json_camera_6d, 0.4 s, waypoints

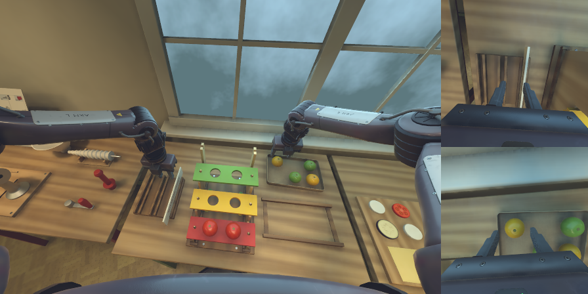R 279 35 800, 2 50 87, 99 8 -7, 64. L -218 114 689, 0 64 77, 99 10 -8, 36. Base. Head 0 50. Camera 723, 0 -64 -77
{"right": {"position": [0.279, 0.035, 0.800], "rotation": [0.099, -0.862, 0.497, 0.995, 0.075, -0.067], "gripper": 0.064}, "left": {"position": [-0.218, 0.114, 0.689], "rotation": [0.130, -0.763, 0.633, 0.992, 0.099, -0.084], "gripper": 0.036}, "base": [0.000, 0.000, 0.000], "head": [0.000, 0.873]}

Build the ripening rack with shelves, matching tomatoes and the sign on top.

{"right": {"position": [0.279, 0.067, 0.837], "rotation": [0.099, -0.864, 0.493, 0.995, 0.075, -0.068], "gripper": 0.064}, "left": {"position": [-0.218, 0.114, 0.689], "rotation": [0.130, -0.763, 0.633, 0.991, 0.099, -0.084], "gripper": 0.036}, "base": [0.000, 0.000, 0.000], "head": [0.002, 0.873]}
